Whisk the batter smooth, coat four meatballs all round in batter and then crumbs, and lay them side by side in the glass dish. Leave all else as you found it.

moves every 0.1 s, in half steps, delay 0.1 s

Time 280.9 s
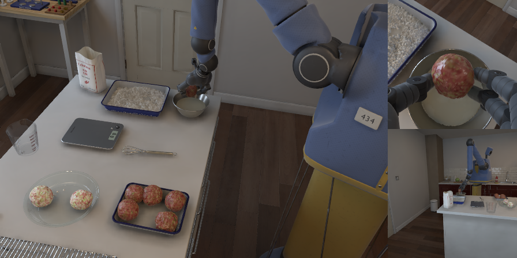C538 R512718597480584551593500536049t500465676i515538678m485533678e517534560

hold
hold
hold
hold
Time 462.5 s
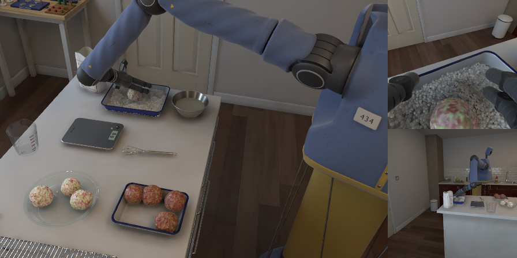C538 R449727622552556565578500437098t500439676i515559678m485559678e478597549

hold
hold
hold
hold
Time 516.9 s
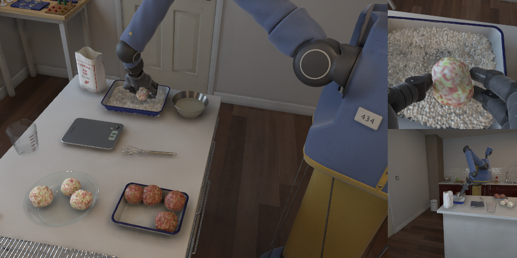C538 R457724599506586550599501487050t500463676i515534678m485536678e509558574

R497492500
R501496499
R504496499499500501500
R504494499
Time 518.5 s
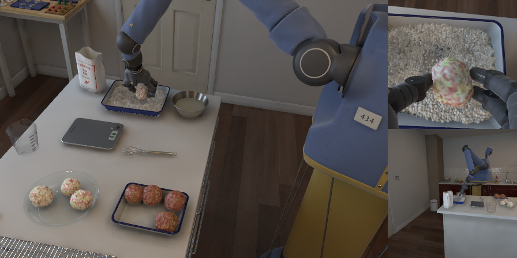C538 R456723600507588546599500484050t500463676i515534678m485536678e511556575

hold
hold
hold
hold
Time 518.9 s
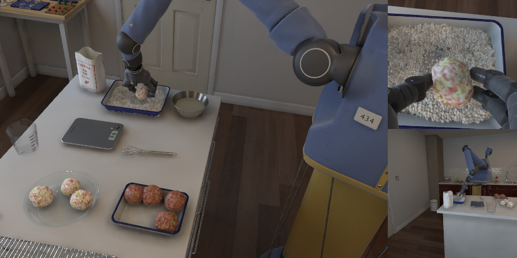C538 R456723600507588546599500484050t500463676i515534678m485536678e511556575

hold
hold
hold
hold
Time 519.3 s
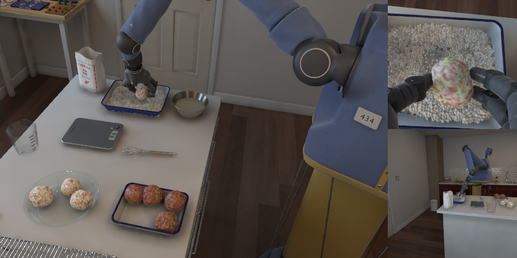C538 R456723600507588546599500484050t500463676i515534678m485536678e511556575

hold
hold
hold
hold
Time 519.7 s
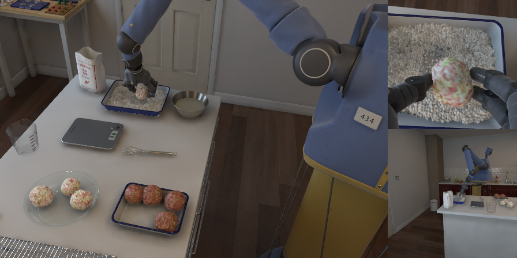C538 R456723600507588546599500484050t500463676i515534678m485536678e511556575

hold
hold
hold
hold
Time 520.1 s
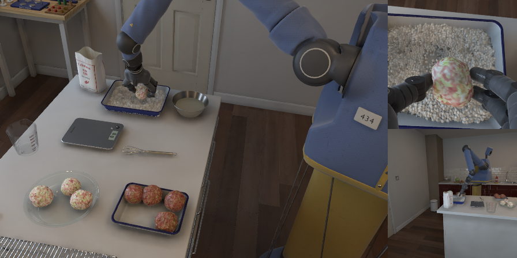C538 R456723600507588546599500484050t500463676i515534678m485536678e511556575

hold
hold
hold
hold
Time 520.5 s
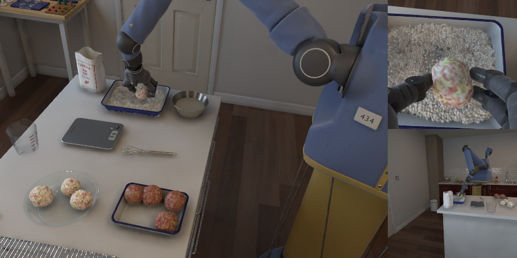C538 R456723600507588546599500484050t500463676i515534678m485536678e511556575

hold
hold
hold
hold
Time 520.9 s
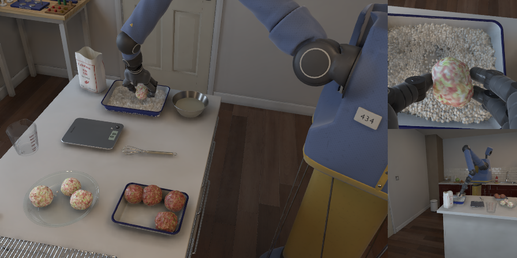C538 R456723600507588546599500484050t500463676i515534678m485536678e511556575

hold
hold
hold
hold
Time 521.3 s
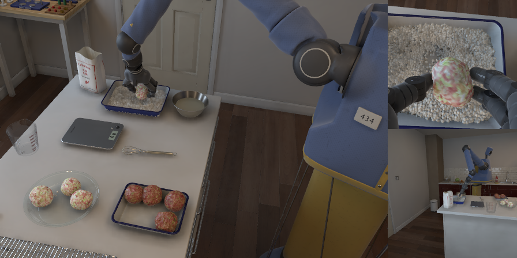C538 R456723600507588546599500484050t500463676i515534678m485536678e511556575

hold
hold
hold
hold
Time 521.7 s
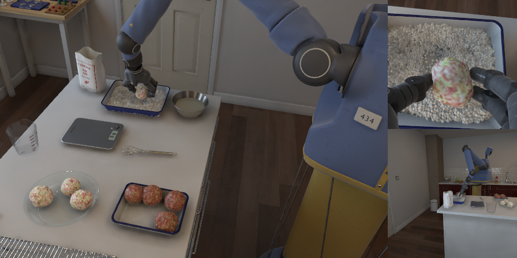C538 R456723600507588546599500484050t500463676i515534678m485536678e511556575

hold
hold
hold
hold
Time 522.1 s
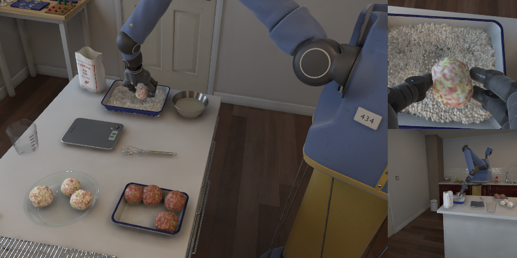C538 R456723600507588546599500484050t500463676i515534678m485536678e511556575

hold
hold
hold
hold
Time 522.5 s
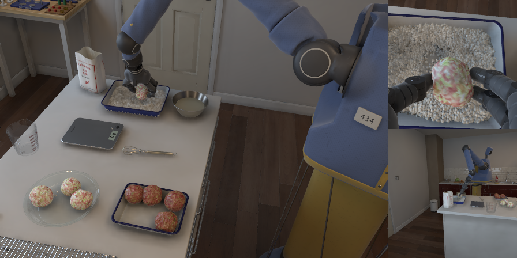C538 R456723600507588546599500484050t500463676i515534678m485536678e511556575

hold
hold
hold
R498496486
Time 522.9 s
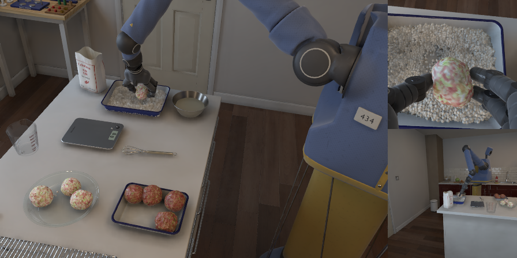C538 R456723600507588546599500484050t500463676i515534678m485536678e511556575

R491496470499500501500
R485494446496500501500e487522501
R477492426493500501500e484526501
R470490403493500501500e477530496
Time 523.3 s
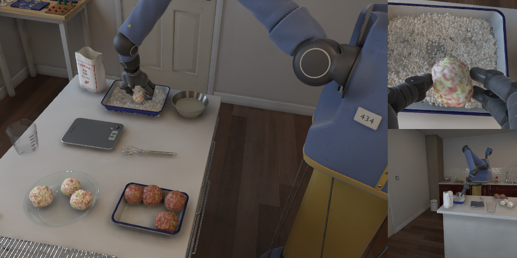C538 R452723589507590543599500485050t500463676i515534678m485536678e510558575

R464490391490500501500e472536493
R463492384490500501500e470542495
R462492385490500501500e468544492
R463492384490500501500
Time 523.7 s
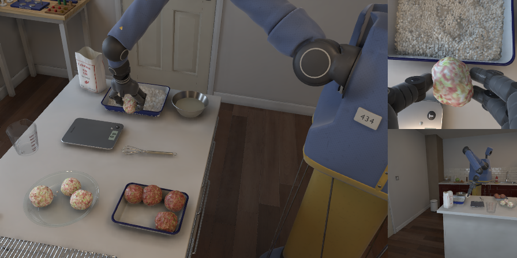C538 R444722565506593537599500485050t500463676i515534678m485536678e505564574

R465490386490502501500
R466490384489500502500
R465492386489500502500
R463492387489500502500
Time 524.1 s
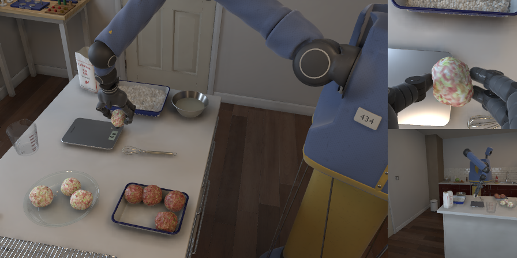C538 R436720540505595530599500485050t500463676i515534678m485536678e498573571

R463492387490500501500
R463490387490500501500
R466492390491500503500
R476492418491500503500
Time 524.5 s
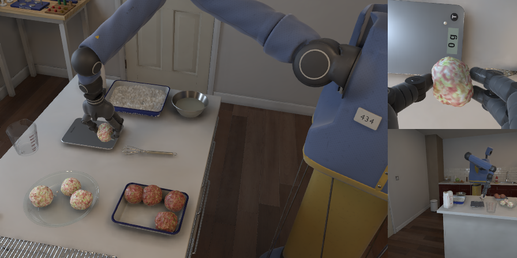C538 R427719515504597523599500484050t500463676i515534678m485536678e490589567

R486494447e479558489
R489492461496500501500e485556495
R491494461496500501500e483554491
R489494461e482542484
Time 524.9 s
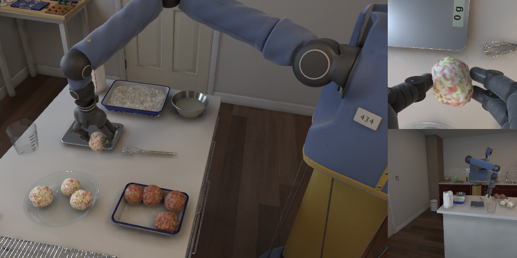C538 R424718505503598520599500484050t500463676i515534678m485536678e487599566

R490496463499500501500e481528477
R493496466497500503500e485522481
R494494470496500501500e488516484
R494494473e487512480
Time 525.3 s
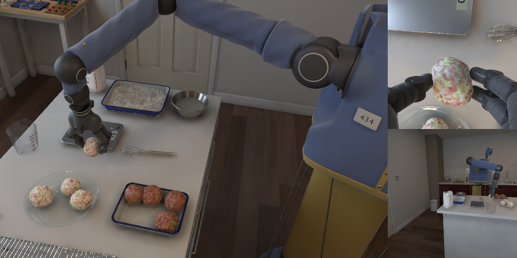C538 R421719497503598518599500484050t500463676i515534678m485536678e484602562

R492494474497500500500e487512480
R493494471496500501500e488520484
R493492471e489516485
R494494473497500503500e488500478
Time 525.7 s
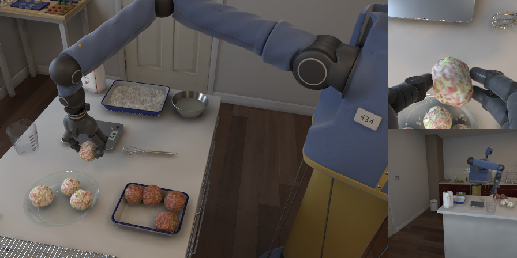C538 R419718490503599516599500484050t500463676i515534678m485536678e482603558

R493494471e487474468
R491492464496500501500e485456457
R490492460e485448451
R490492460496500501500e486446447
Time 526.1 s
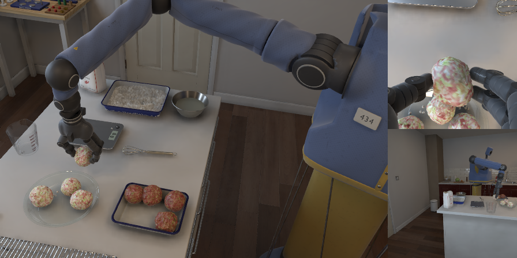C538 R416718483502599514599500484050t500463676i515534678m485536678e479594550

R490492460493500501500e486450444
R489492459e489454447
R482492443493500501500e486444423
R476492421491500503500e481454409
